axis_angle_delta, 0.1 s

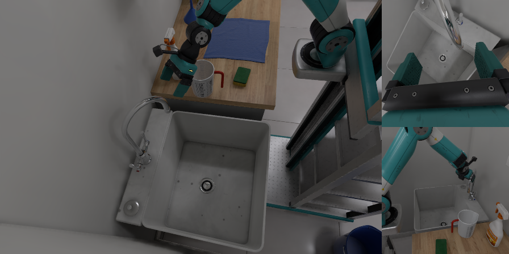R 731 134 666, 45 55 -71, 67 -72 -14, 94. Camera 493 601 1300, 19 -43 -88, -97 -20 -11

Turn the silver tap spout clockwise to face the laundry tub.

position: 0.3 0.2 -0.3; rotation: -0.47 -0.84 0.27 0.8
